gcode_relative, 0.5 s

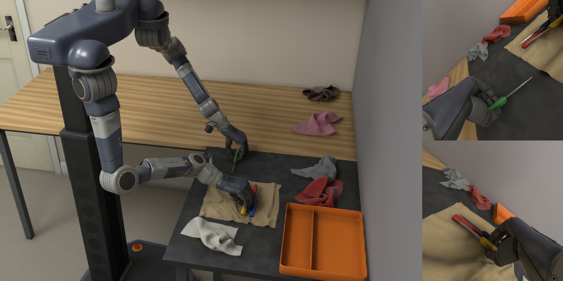R 484 8 21, 37 4 -93, 92 9 38, 13, tips 15 32 124, 20 60 125, 4 59 125, -13 57 122, -27 56 109. L 380 288 15, 3 -1 -100, -100 -1 -3, 13, tips 16 -31 124, 22 -59 125, 4 -58 125, -13 -57 122, -28 -55 109. Base. Camera 761 -1295 1129, -25 81 -54, 96 29 -1

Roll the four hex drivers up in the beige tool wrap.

T1 G91 G1 X0.1 Y0.1 Z-0.4 A0.0 B0.0 C0.0 S0.0
T1 M100 (thumb) 1.5 2.0 -1.9
T1 M100 (middle) 0.2 -1.7 -0.6
T1 M100 (little) 0.0 -1.0 0.0
T2 G91 G1 X0.0 Y0.0 Z0.0 A0.0 B0.0 C0.0 S0.0
